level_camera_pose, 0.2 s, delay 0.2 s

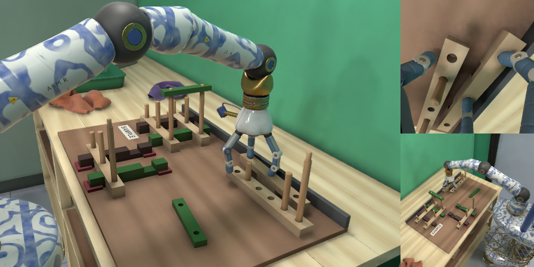R 131 420 784, 0 100 0, 92 0 39, 95, tips 0 -55 147, 48 28 146, -48 28 146. Base. Camera 472, 1 40 92, 100 -2 0
R533605446500600500592500539095t500500500i500500500m500500500 B500500500

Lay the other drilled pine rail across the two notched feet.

R525605455500600500590500543095i500499500m501500500
